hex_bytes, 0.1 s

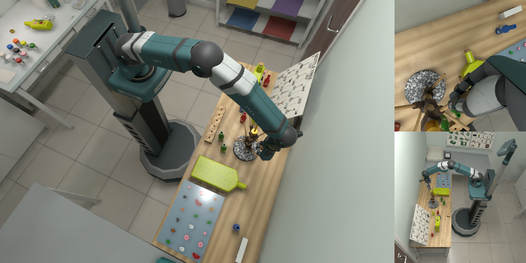R 233 883 318, -9 73 68, -14 66 -74, 0, tips 16 42 124, 21 54 125, 4 49 125. Base. Camera 1163, -5 91 40, 100 6 0

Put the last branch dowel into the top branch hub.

8027FE840800800815FFF800800800800800800800800800800800800
